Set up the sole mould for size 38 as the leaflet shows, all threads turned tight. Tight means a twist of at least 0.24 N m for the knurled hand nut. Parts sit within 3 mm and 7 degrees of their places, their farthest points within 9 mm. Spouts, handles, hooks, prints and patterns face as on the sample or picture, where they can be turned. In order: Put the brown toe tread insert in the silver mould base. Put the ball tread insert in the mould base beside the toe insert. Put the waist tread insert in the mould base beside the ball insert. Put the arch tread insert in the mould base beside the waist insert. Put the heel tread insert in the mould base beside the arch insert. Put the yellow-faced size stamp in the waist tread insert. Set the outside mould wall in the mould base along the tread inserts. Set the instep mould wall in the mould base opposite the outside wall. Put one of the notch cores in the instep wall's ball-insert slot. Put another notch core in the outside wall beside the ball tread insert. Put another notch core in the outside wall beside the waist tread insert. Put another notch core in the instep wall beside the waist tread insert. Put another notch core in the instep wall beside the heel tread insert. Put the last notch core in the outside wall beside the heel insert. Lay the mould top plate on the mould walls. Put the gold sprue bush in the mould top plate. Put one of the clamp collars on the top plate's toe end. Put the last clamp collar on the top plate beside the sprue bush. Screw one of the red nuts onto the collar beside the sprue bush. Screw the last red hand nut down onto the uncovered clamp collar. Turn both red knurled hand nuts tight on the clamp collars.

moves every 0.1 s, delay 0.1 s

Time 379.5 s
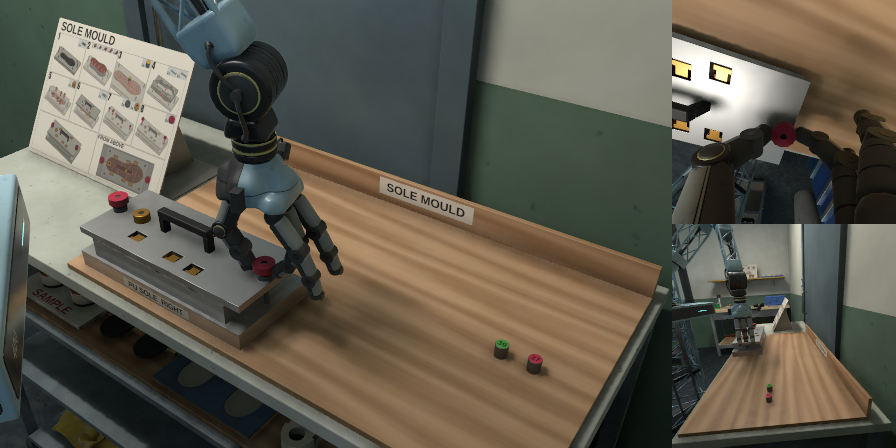C534 R473655452501600500596499472027t500473675i530599675m500523677r470595676e406490456

R500499501501448500500e518489479
R500499501500447500500
R500499501500447500500
R500499501500446501500
R499499501500444501500e518492480
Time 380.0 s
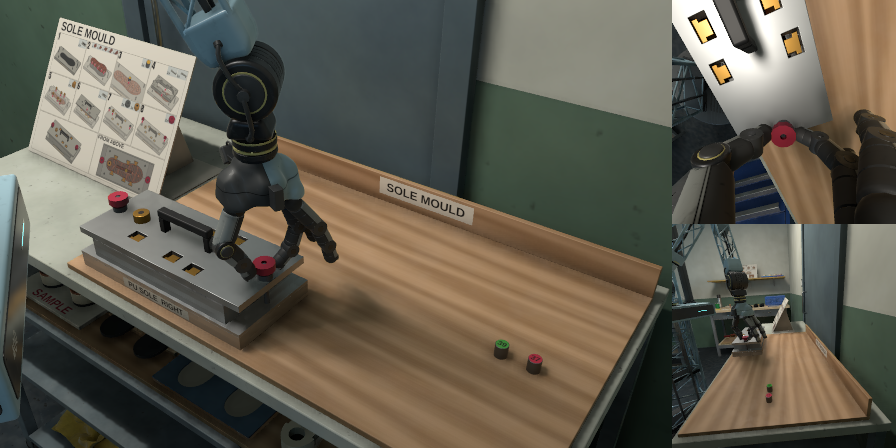C534 R473655453501600500580499560027t500473675i530599675m500523677r470595676e416485445

R499499501500443500500
R499499500500443500500
R499499500500443501500e517494481
R499499500500443501500
R499499500500457500500
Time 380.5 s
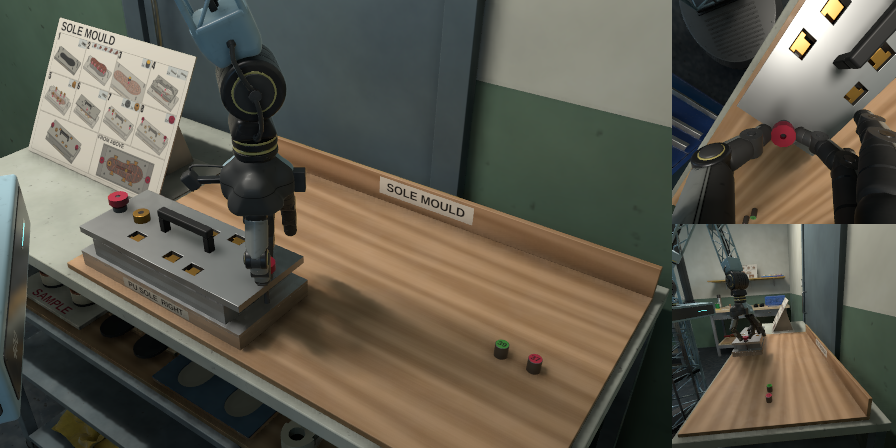C534 R473655453500600500492500600027t500473675i530599675m500523677r470595676e425481435

R499499500500479500500
hold
hold
hold
hold
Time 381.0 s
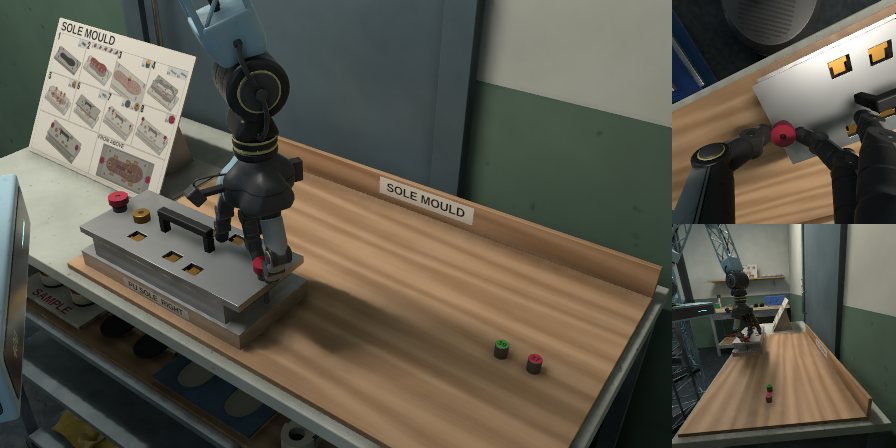C534 R473655453500600500454500589027t500473675i530599675m500523677r470595676e429480431

hold
hold
hold
hold
hold
hold
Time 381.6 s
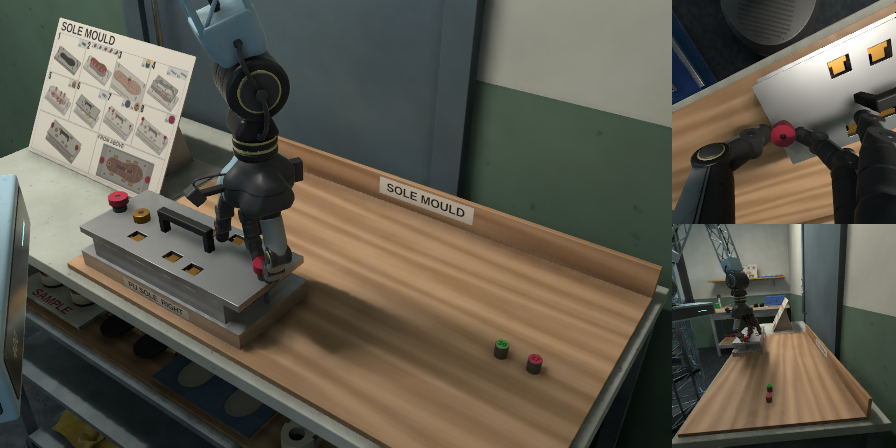C534 R473655453500600500454500589027t500473675i530599675m500523677r470595676e429480431

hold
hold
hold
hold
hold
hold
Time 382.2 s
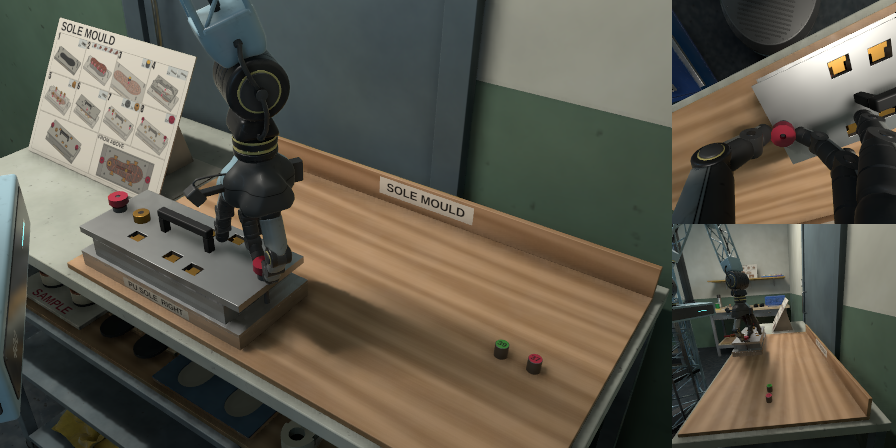C534 R473655453500600500454500589027t500473675i530599675m500523677r470595676e429480431

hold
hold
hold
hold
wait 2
Rt500523491m500467485
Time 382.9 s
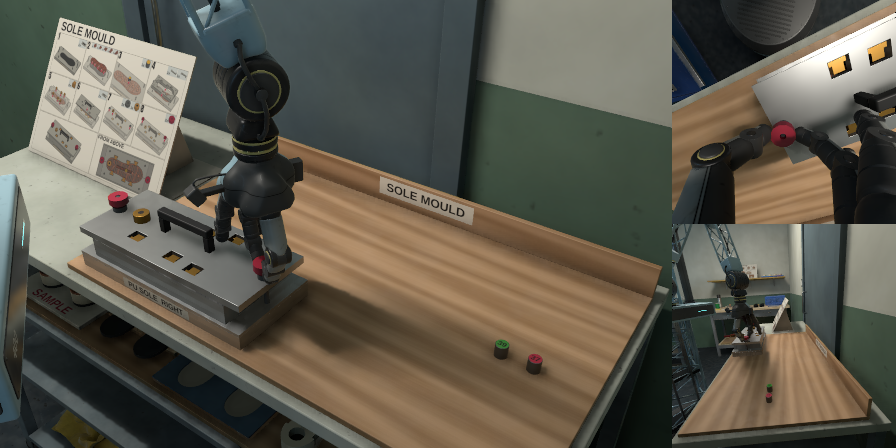C534 R473655453500600500454500589027t500473675i530599675m500523677r470595676e429480431

hold
hold
hold
hold
hold
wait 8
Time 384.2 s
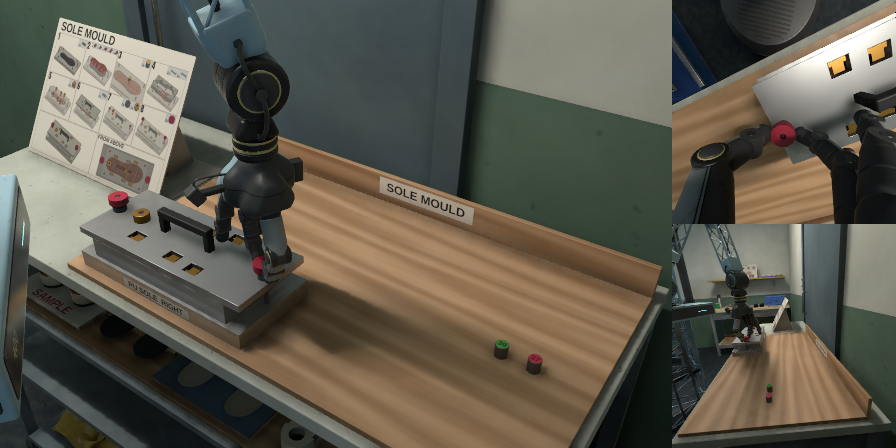C534 R473655453500600500454500589027t500473675i530599675m500523677r470595676e429480431

hold
hold
hold
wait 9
R499500500t500514495m500480493
Rt500502499m500496499
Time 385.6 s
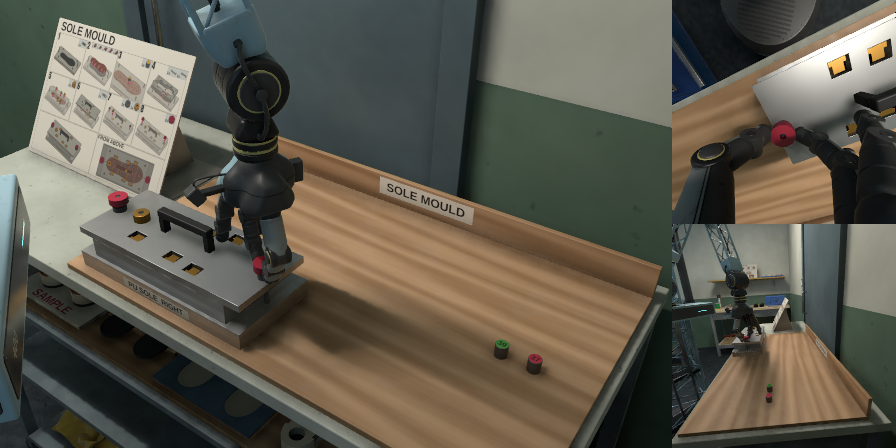C534 R473655453500600500454500589029t500471675i530599675m500523678r470595676e429480431

Rt500499500m500501500
hold
Rt500500499
R500498500t500499500m500501500
R500490500t500497500m500504500
R498482501t500492500i500511493m500510500r500514493
R489477507t500491500i500515491m500508500r500517491
R478477515500499500500t500495500i500515490r500521487e468487493
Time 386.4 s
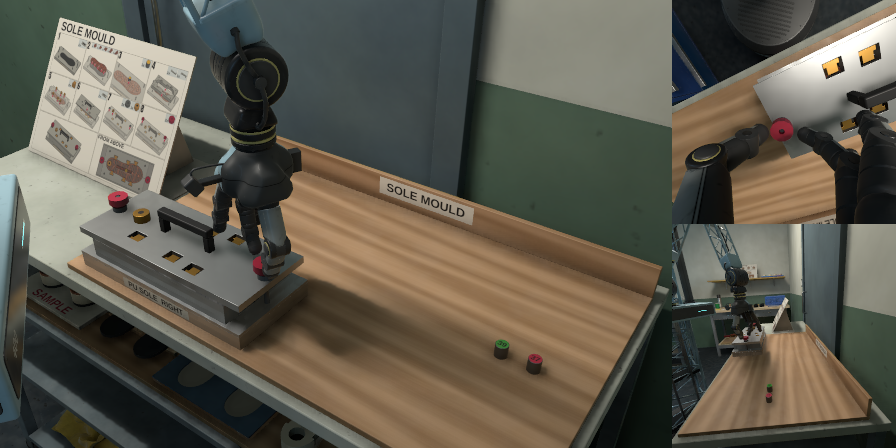C534 R472650453500600500455500589042t500466676i530605672m500531678r470602673e426478429

R464483525t500499500i500513491r500517488e465490499
R454490532500499500500t500502500i500505495r500510492e466494505
R450496536500498500500i500507494r500505495e468498510
R448500537t500501500r500505496e469500512
R447501538500498501500e471502512
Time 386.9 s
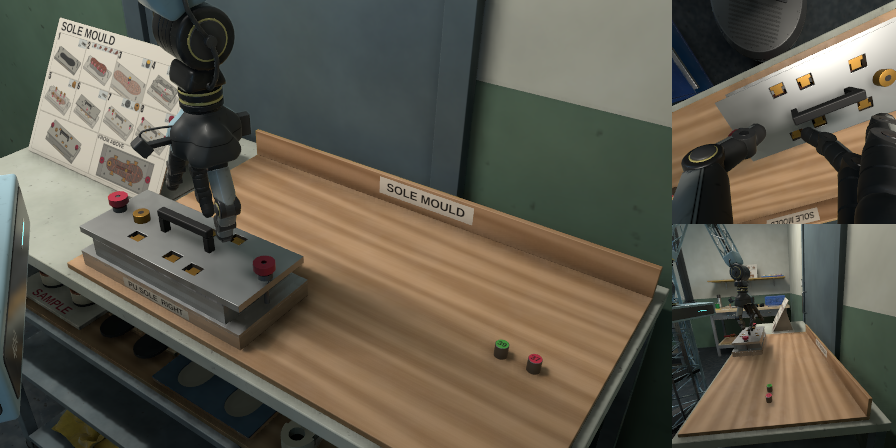C534 R454644466501600500453500588047t500463676i530615665m500534678r470619662e409474429

R447500538500498501500
R448500537i500505496r500505496
R448500537501498500500
R449502537501498500500i500505496r500502498
R451506535i500505495e473509517
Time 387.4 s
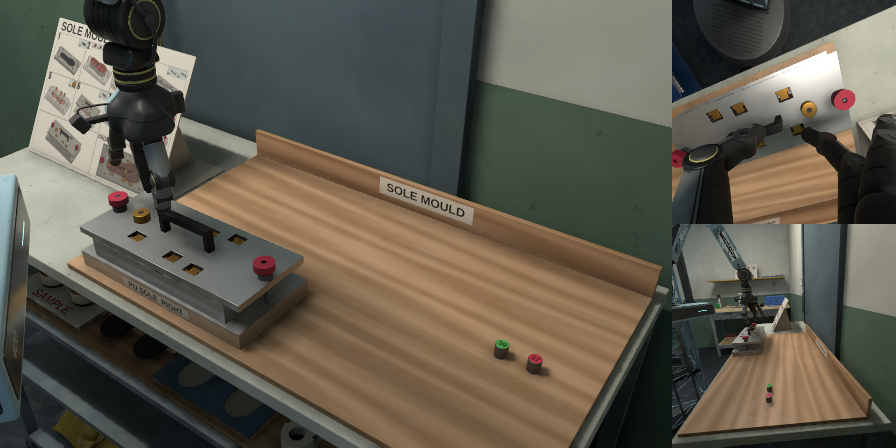C534 R424644488501600500450500586047t500464676i530620661m500534678r470624657e394475436

R456515532500499501500e477514523
R463522527i500504496e483517526
R477524516501499501500i500503497e492516524
R490521507i500503497e499512519
R498513501e504507511
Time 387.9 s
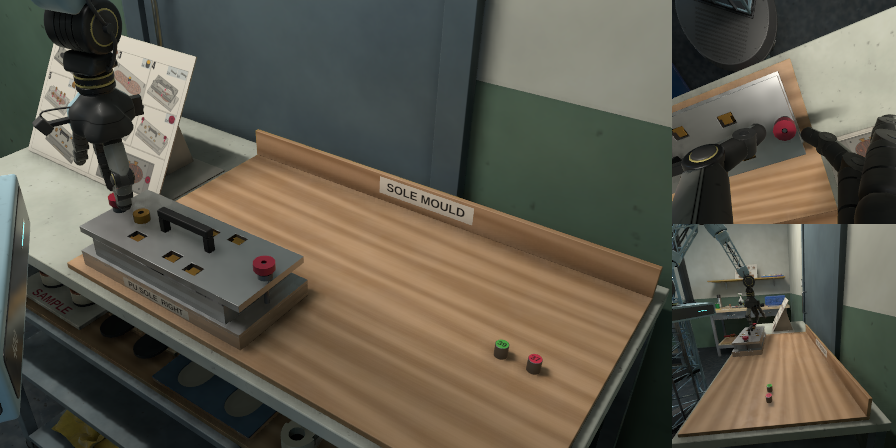C534 R406652501500600500449500586047t500464676i530621661m500534678r470625657e382482447

R500505500i500503497e504503503
Ri500503497e503500499
Ri500503497
Ri500507494
hold
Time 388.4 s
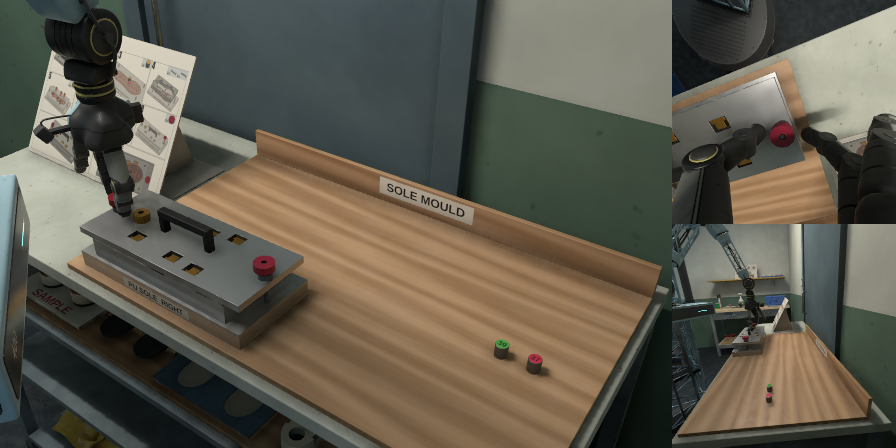C534 R405655501500600501448499586047t500464676i530617663m500534678r470625657e383484450

Ri500508493
R500501499i500503497
hold
hold
hold
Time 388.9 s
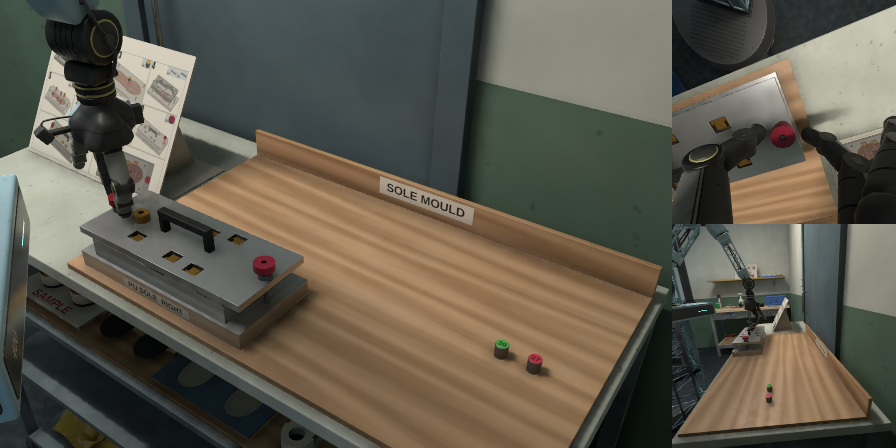C534 R405656501500600501448499586047t500464676i530625657m500534678r470625657e383484450

Rt500501500m500499500
R501499500500501500500t500505500m500496500
hold
R500500500500501500500t500504500m500496500
Rt500504500m500496500
R500500500500501500500t500504500m500496500
R501499500500502500500t500504500m500496500
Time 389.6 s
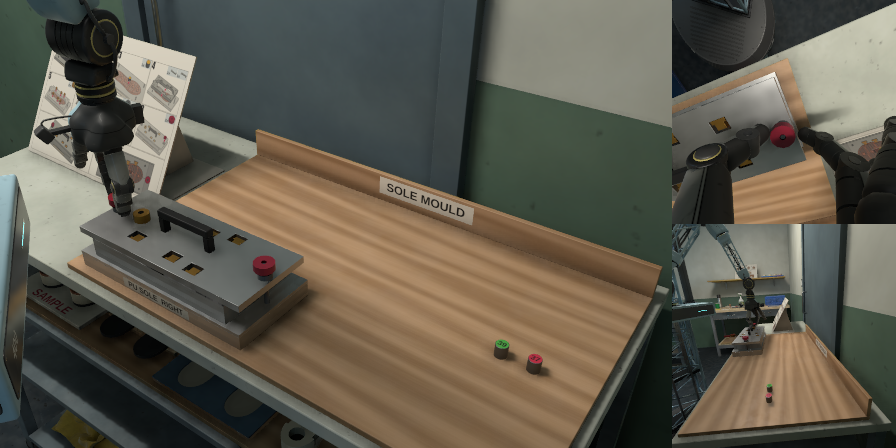C534 R405656501500600501449499586038t500468676i530625657m500529678r470625657e383484450

R501499500500503500500t500499500m500496500
R500500500500505500500m500496500
R500500500500508500500m500496500
R500500500500513500500t500505499i500499501m500495498r500499501
R500500500500517500500t500514496i500494505m500482493r500495505
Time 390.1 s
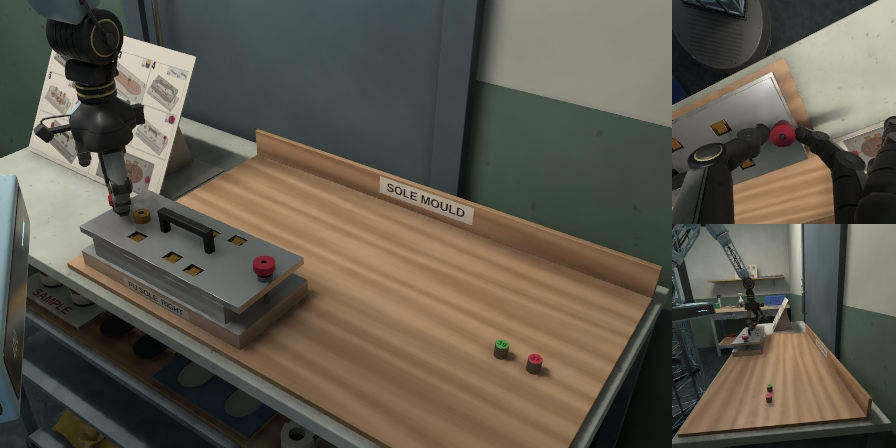C534 R406655501500600501456499590032t500469676i530625657m500524678r470625657e382484450

R500500500500513500500t500522492i500493506m500470486r500493506
Rt500523492i500492506m500467485r500492506
Rt500523492i500492506r500491507
Rt500522492i500492506m500469486r500494504
Ri500492505r500497502
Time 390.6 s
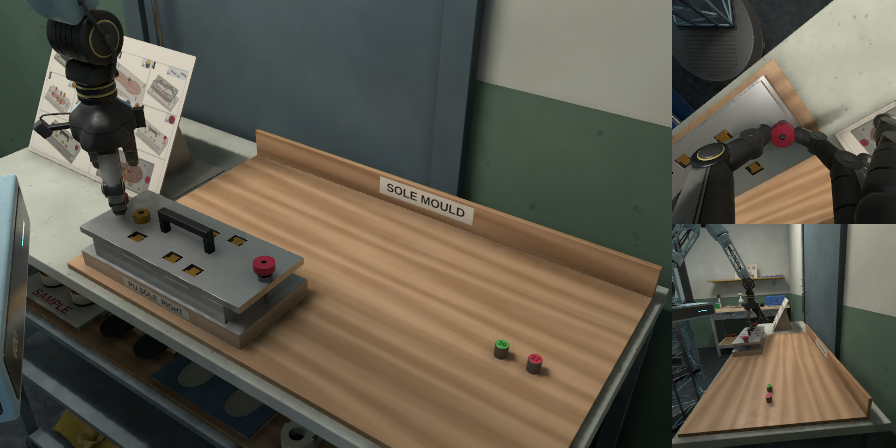C534 R405656501500600501472499596024t500473675i530616664m500520676r470612667e380485450

Ri500492505m500468485
R500500500500507500500i500492505r500502499
R500500500500518500500i500492505
R500500500500523500500i500492505
R500500500500522500500i500493504
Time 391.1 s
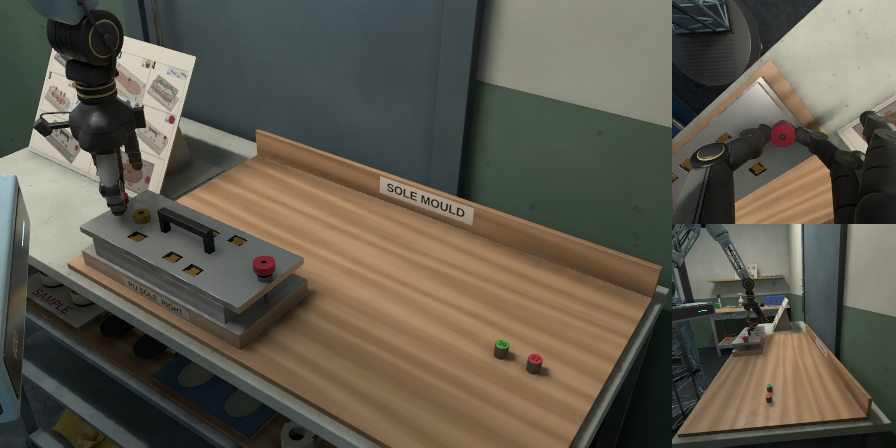C534 R406655501500600501482499598026t500472675i530604672m500522677r470607671e379485450

R501500500499516500500
hold
hold
hold
R500500499500512500500
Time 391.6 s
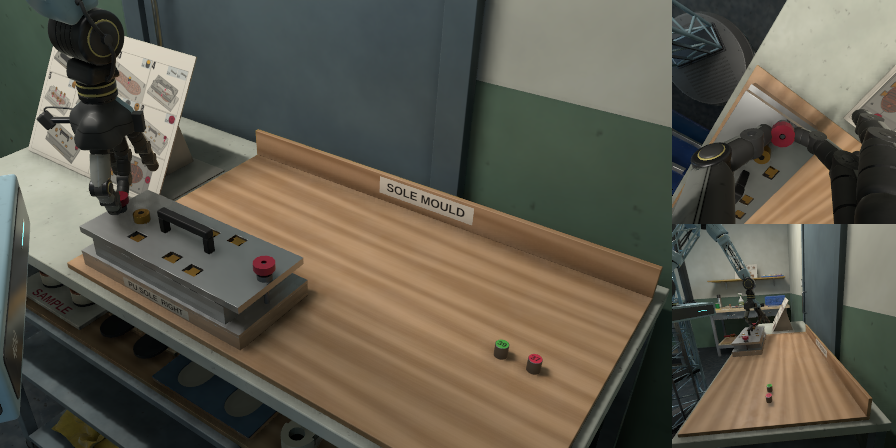C534 R406655501500600500504500600023t500474675i530597676m500520676r470608670e376486451

R500500499500523499500e485503502
R500500500500525499500
R500500500500520500500
R501500500500512500500t500522491m500468485
hold
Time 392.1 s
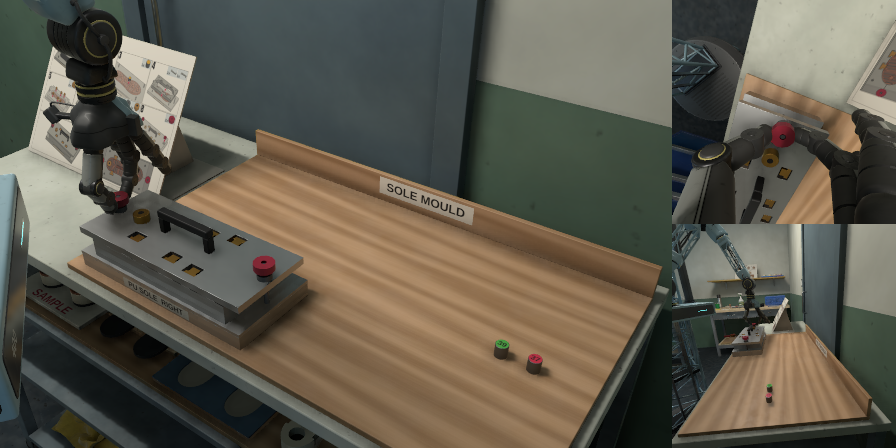C534 R406655501500600500532500595021t500475675i530597676m500519676r470608670e372487452

hold
hold
R501500499500512500500e492503501
R501500499500523500500
R501500499500525500500
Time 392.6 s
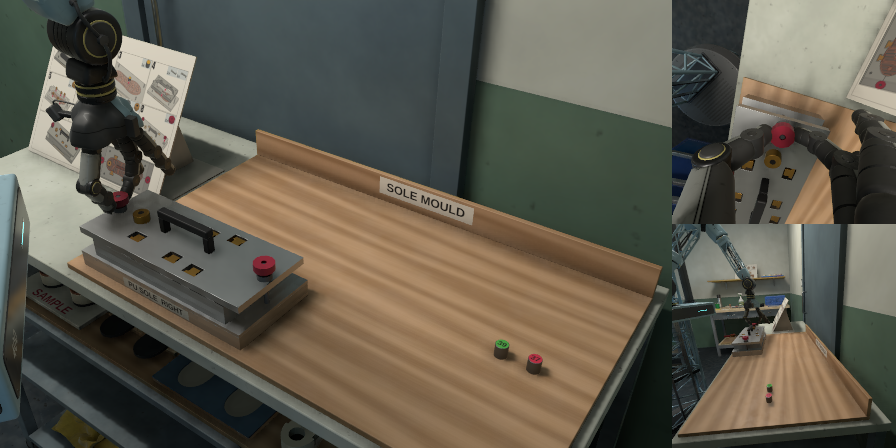C534 R406655501500600500541499591023t500474675i530597676m500520677r470608670e370487452

R501500499500519500500
R500500500500511500500
R500500500
hold
hold
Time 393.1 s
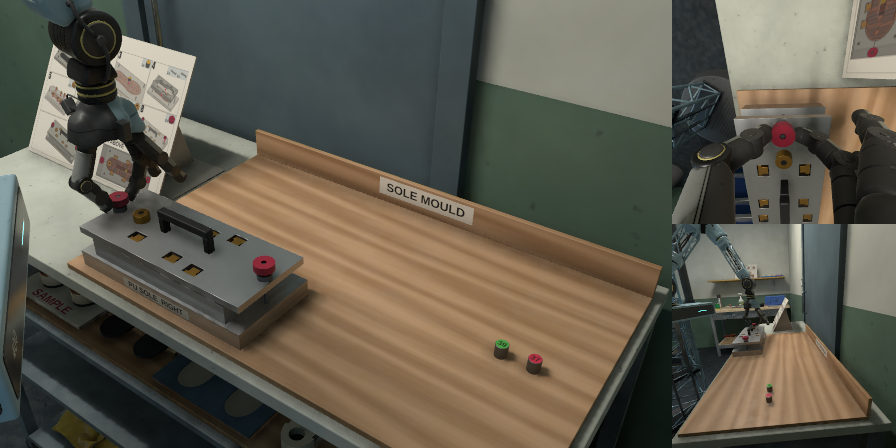C534 R406655501500600501564499577025t500473675i530597676m500522677r470608670e366488452

R500501500500490500500
R500501500500477500500e509498500
R500500500500467500500
R500501500499464500500
R500501500499475500500
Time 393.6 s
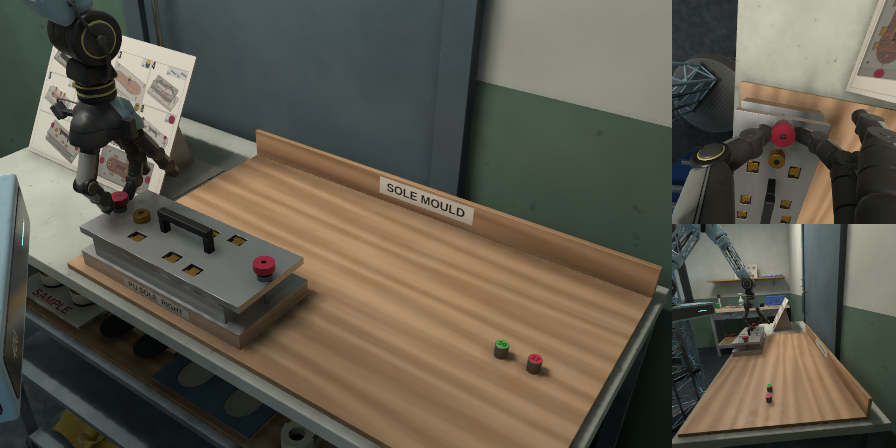C534 R406655501501600501541499591026t500473675i530597676m500522677r470608670e370487451

hold
R500501500500498500500
hold
R500501500500498501500
R500501500500491501500
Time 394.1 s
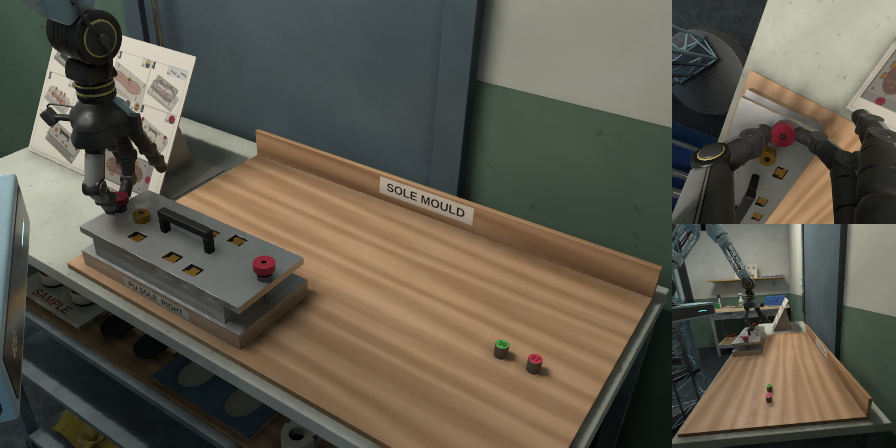C534 R406655501501600500521499598026t500473675i530597676m500522677r470608670e373486451

R500501500500486500500
R500501500500488500500
hold
hold
Rt500518494m500473489
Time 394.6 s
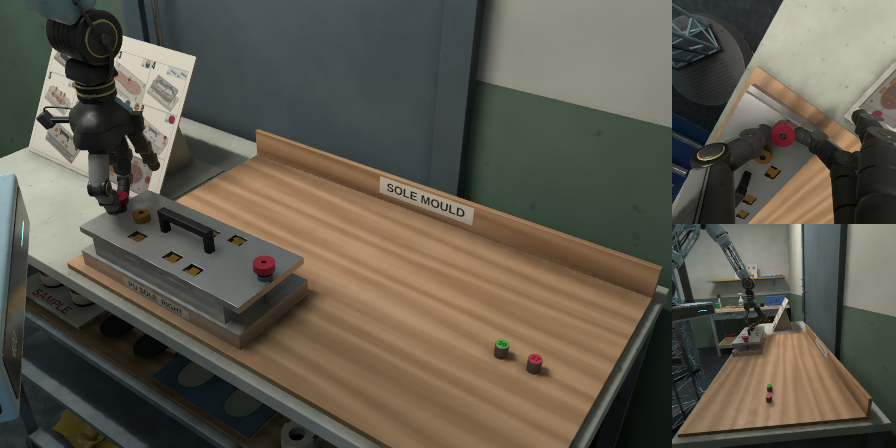C534 R406655501500600501507499600026t500473675i530597676m500522677r470608670e376486451

Rt500506498m500490497
R500502500t500499500m500500501
Rm500501500
R500501500
R500499500t500499500m500500499
R500491500t500498500m500502500
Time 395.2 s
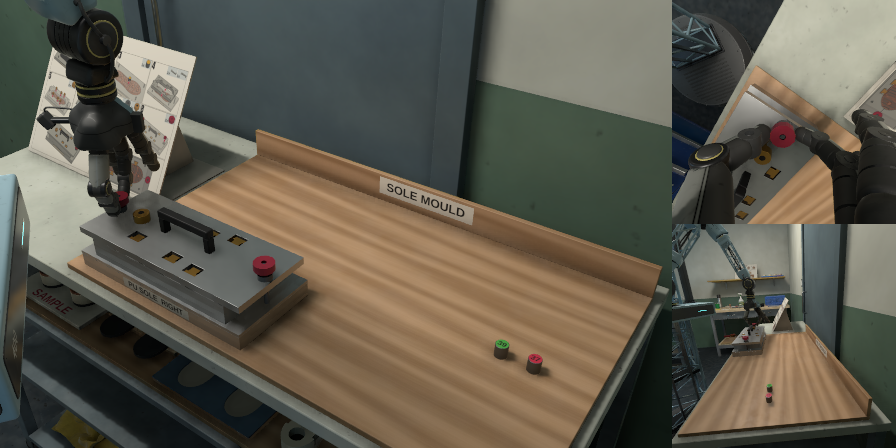C534 R406656501500600501506499600031t500471675i530597676m500524678r470608670e376486451

R502482498t500493500i500509495m500508500r500505496e494491486
R511476491t500491500i500516490m500510500r500508494
R523476483t500494500i500516490m500507500r500513490
R537483474t500498500i500516489r500511491
R546490468t500501500i500513490r500508493
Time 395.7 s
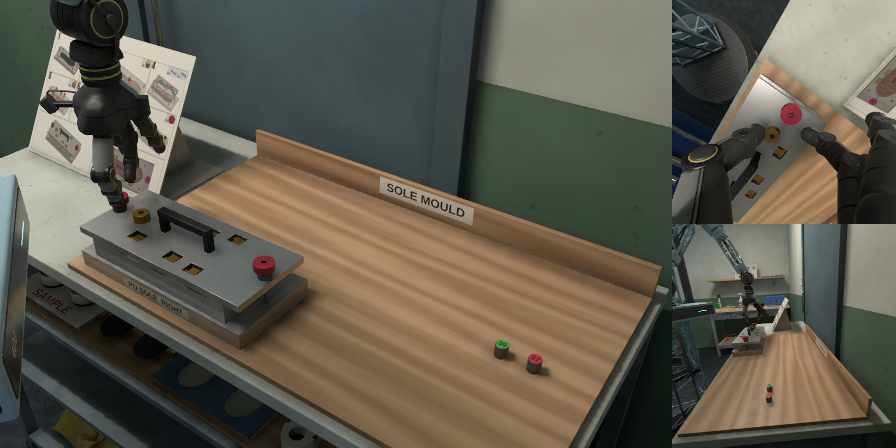C534 R410647498500600501506499600047t500463676i530610668m500533678r470616664e377481444

R550496464i500509492
R552497463i500505495r500505496e529494491
R552499462i500503498
R552499462i500502499
R553499462
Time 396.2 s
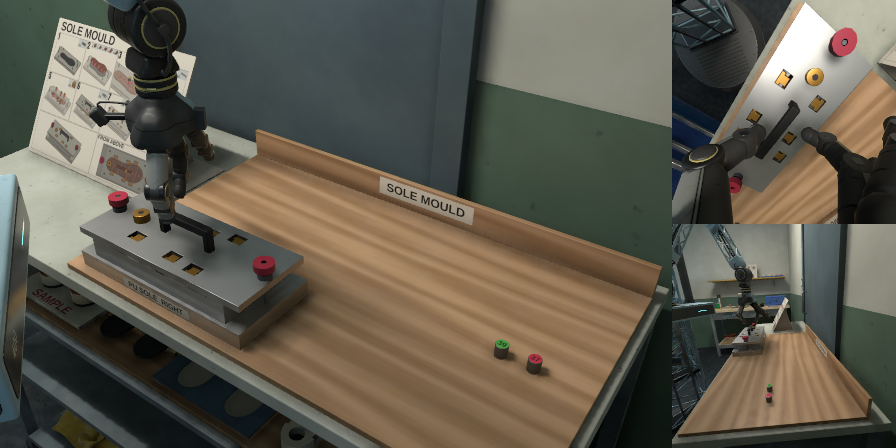C534 R435644480500600501506499600047t500463676i530624657m500534678r470623658e392476437

R553500462
R551502463e530502495
R549506465
R543513469
R537521473
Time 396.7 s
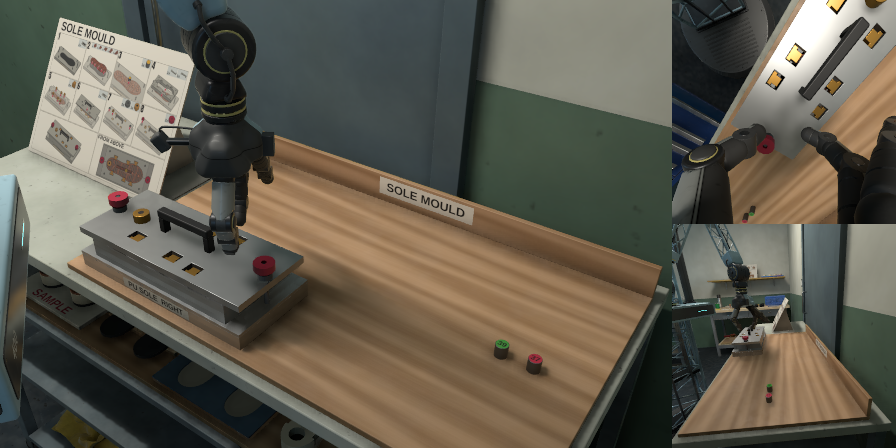C534 R464645459500600501506499600047t500464676i530625657m500534678r470625657e410476433

R523524483
R511522492
R503512498
R501504499
hold
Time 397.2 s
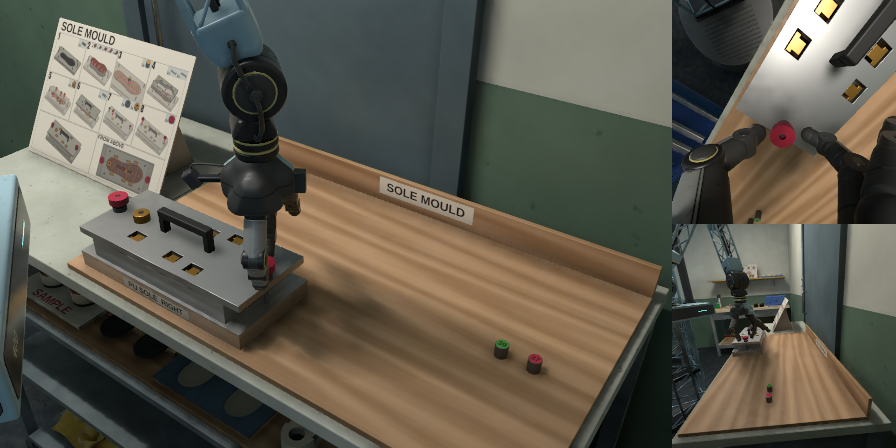C534 R473655453500600500506500600047t500464676i530625657m500534678r470625657e424481436

R499500500
hold
hold
hold
R499500501
hold
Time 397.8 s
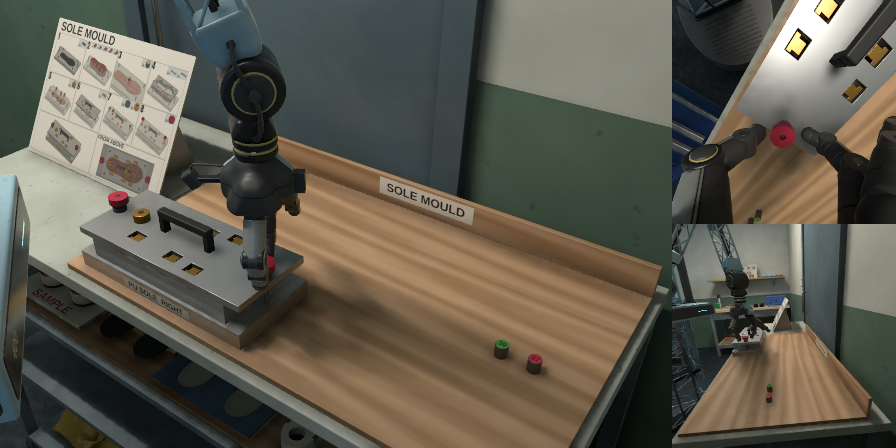C534 R473655453500600500506500600047t500464676i530625657m500534678r470625657e424481436

hold
hold
R501499499500502500500t500501500m500499500
Rt500505500m500495500
R500500500
Rt500504500m500495500
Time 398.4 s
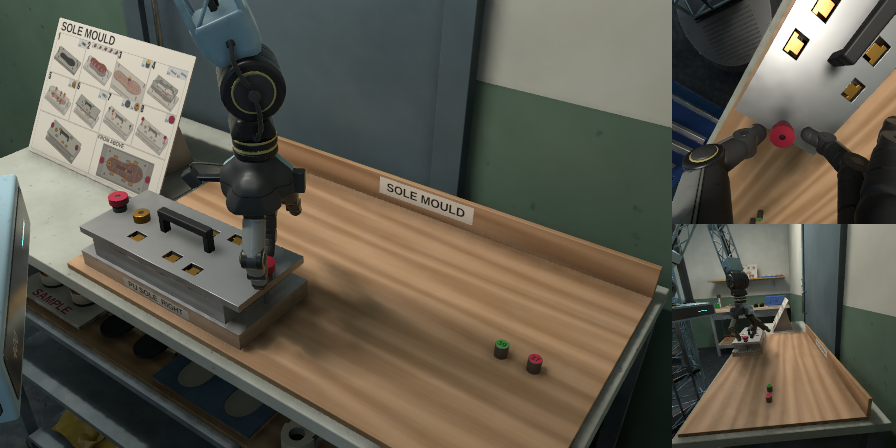C534 R473655453500600500508500600044t500465676i530625657m500532678r470625657e424481436

R500500500500501500500t500504500m500496500
Rt500504500m500496500
R500499500500502500500t500499500m500496500
R500500500500503500500t500499500m500496500
R500500500500505500500m500496500
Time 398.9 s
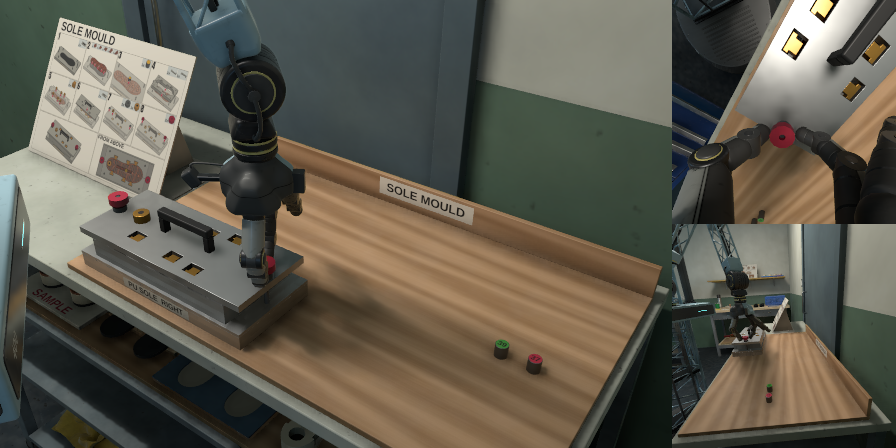C534 R473655453500600500510500600033t500469676i530625657m500525678r470625657e424481437

R500500500500508500500m500496500
R500500500500514500500t500504499m500495498r500499501
R500500500500523500500t500511497i500496503m500484494r500495504e490503511
R501500499500536500500t500518494i500493506m500475489r500493506
R501500499500548500500t500521493i500490508m500469486r500493506
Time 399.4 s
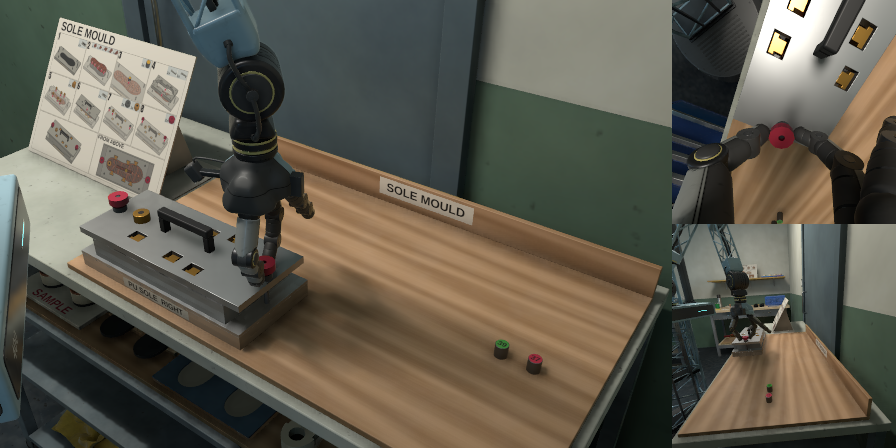C534 R473655453500600500531500595029t500470675i530623658m500522678r470623658e422482439

R501499499500554500500t500522492i500493505m500466484r500492506e481508521
R501499498500555500500i500495504r500492506
R500499498499554500500i500498501r500492506
R500499498499554500500r500492505e478512522
R499499498499552500500i500499500r500492505
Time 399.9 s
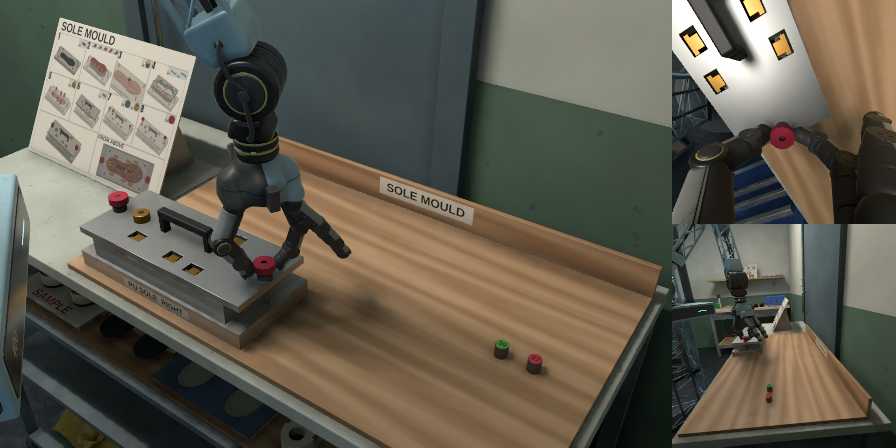C534 R473655453500600501594500534027t500472675i530609670m500522677r470612667e413486449

R499499498500551500500i500495503e479513521
R499499498500550500500i500493504r500494503
R498499498500549500500
R497499498500548500500e481514519
R497499499500548500500i500496502r500496502
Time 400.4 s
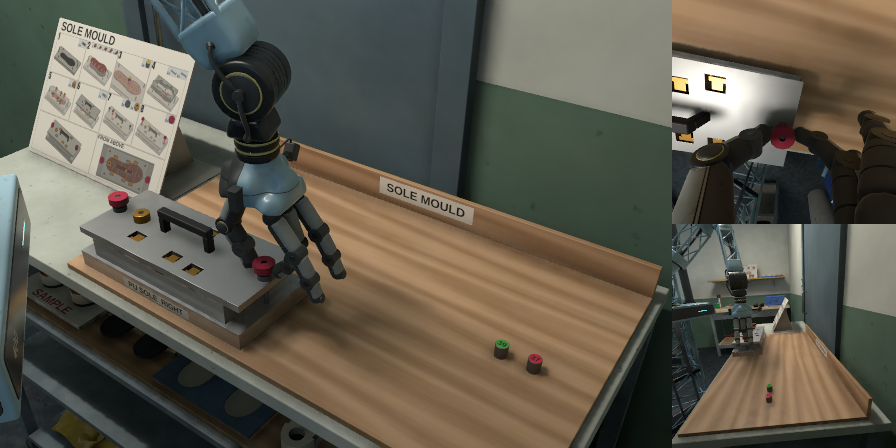C534 R474655453501600500588500453027t500472675i530603673m500522677r470602673e403493459

R497500499499547500500
R497499500500547501500t500520493i500497501m500466484r500496502e483516517
R497499500500546501500
R497500500500546500500i500497501r500498501
R497500501500546500500e484516514
